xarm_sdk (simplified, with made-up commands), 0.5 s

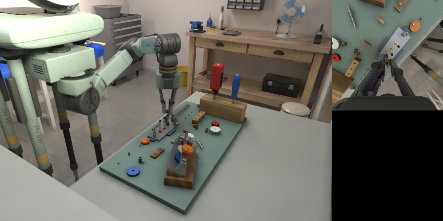R 513 171 960, 0 0 -100, -81 -59 0, 12. Base. Camera 941 -519 1384, -47 75 -47, 84 54 1
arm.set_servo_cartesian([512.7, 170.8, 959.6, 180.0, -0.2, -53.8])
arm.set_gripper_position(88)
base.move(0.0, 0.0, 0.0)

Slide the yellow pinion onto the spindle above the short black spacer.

arm.set_servo_cartesian([510.2, 179.6, 952.0, 180.1, 0.0, -53.8])
arm.set_gripper_position(3)
